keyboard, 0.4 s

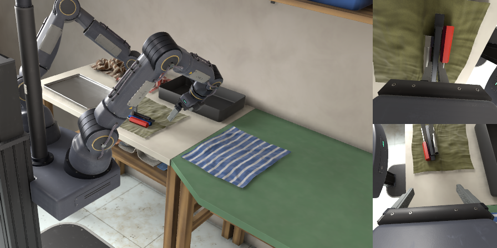R 32 799 1524, -42 84 35, 64 0 77, 110. L -165 883 1672, 1 100 0, -55 1 -83, 13. Base. Camera 919, 3 49 87, 100 -7 0

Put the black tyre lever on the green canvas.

L> a2 f6 w1 x13
